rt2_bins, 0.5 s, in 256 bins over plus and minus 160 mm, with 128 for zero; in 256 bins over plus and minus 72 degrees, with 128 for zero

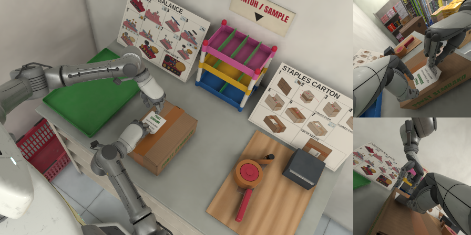R 524 128 956, 67 1 -74, 74 -1 67, 0, tips 17 44 133, 18 54 135, 7 48 68, -11 47 60. L 606 162 970, 0 -1 -100, -4 100 -1, 17, tips 15 -28 134, 17 -74 135, 7 -47 80, -11 -43 71. Base. Camera 123 -284 2024, 42 28 -86, 64 -76 6

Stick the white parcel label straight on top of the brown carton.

0 129 128 128 127 144 128 255 128 128 128 128 128 128 128 128 128 128 128 128 127 111 105 128 128 128 216 128 128 128 128 128 128 128 128 128 128 128 128 128 128 128
